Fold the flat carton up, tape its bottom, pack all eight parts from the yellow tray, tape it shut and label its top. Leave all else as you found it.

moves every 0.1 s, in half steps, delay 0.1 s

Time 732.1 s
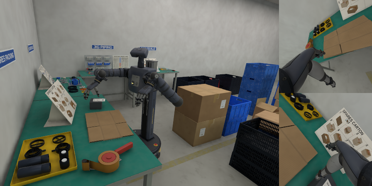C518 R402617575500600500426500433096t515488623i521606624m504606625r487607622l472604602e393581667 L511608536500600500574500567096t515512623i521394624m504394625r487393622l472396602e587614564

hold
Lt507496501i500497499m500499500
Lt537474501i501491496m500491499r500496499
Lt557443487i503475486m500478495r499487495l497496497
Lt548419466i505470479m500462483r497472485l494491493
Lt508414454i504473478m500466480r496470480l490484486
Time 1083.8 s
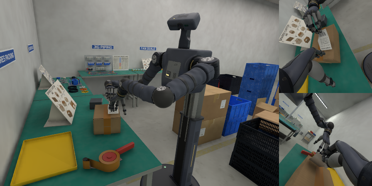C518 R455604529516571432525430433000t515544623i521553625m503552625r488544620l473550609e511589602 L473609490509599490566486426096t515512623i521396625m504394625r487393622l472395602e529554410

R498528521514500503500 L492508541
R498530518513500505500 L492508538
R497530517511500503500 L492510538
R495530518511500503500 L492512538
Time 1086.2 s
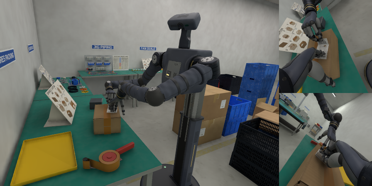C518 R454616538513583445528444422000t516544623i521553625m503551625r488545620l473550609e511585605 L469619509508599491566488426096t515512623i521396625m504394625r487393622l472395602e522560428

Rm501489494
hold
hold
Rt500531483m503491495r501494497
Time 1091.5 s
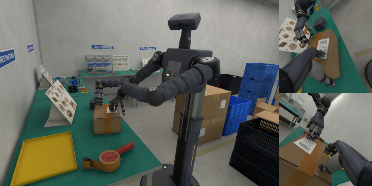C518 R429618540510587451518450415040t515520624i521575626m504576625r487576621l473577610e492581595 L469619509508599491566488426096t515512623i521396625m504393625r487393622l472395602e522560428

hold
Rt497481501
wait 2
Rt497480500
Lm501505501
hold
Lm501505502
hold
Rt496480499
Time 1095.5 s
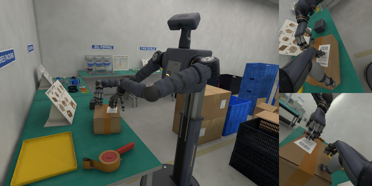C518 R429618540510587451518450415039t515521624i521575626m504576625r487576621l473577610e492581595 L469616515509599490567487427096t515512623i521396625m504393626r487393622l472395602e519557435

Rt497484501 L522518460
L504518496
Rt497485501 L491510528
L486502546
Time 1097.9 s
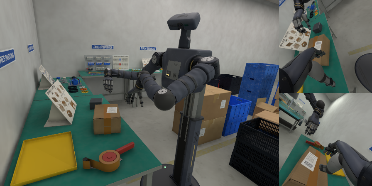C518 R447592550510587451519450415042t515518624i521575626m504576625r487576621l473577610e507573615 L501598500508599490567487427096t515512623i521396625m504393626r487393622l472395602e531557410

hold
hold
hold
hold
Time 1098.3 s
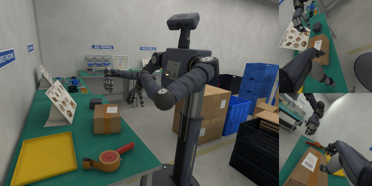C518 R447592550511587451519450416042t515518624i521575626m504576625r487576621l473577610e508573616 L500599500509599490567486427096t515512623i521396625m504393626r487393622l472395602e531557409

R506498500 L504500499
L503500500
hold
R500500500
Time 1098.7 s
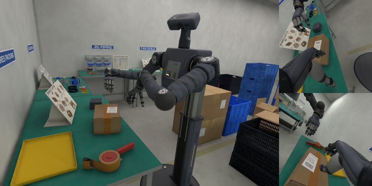C518 R448592550511587451519450416042t515518624i521575626m504576625r487576621l473577610e508573616 L501598500509599490567486427096t515512623i521396625m504393626r487393622l472395602e531557409

hold
hold
hold
hold
hold
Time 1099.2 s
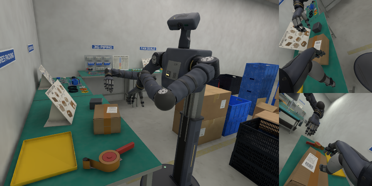C518 R448592550511587451519450416042t515518624i521575626m504576625r487576621l473577610e508573616 L501598500509599490567486427096t515512623i521396625m504393626r487393622l472395602e531557409

hold
hold
hold
hold
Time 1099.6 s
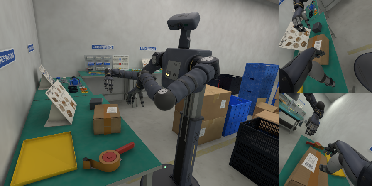C518 R448592550511587451519450416042t515518624i521575626m504576625r487576621l473577610e508573616 L501598500509599490567486427096t515512623i521396625m504393626r487393622l472395602e531557409

hold
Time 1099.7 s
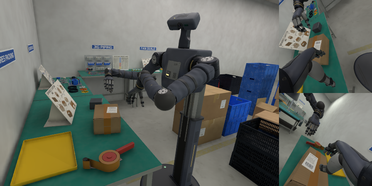C518 R448592550511587451519450416042t515518624i521575626m504576625r487576621l473577610e508573616 L501598500509599490567486427096t515512623i521396625m504393626r487393622l472395602e531557409

hold
hold
hold
hold
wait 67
done
